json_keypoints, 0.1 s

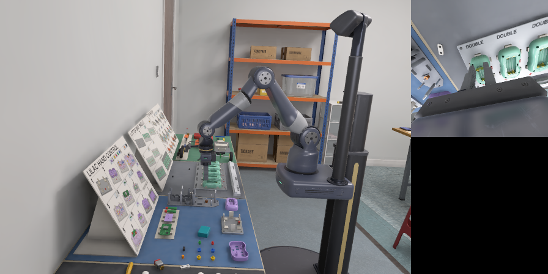R 528 106 45, -5 0 -100, 0 -100 0, 20. Base. Camera 542 1524 582, 0 -97 -24, -100 -1 4
{"arm": {"points": [533.8, 105.9, 164.6, 528.2, 126.2, 44.7, 528.1, 86.0, 44.7]}, "base": [0.0, 0.0, 0.000]}

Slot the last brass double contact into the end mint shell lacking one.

{"arm": {"points": [533.5, 106.5, 161.9, 527.9, 125.5, 42.0, 527.8, 87.9, 42.0]}}
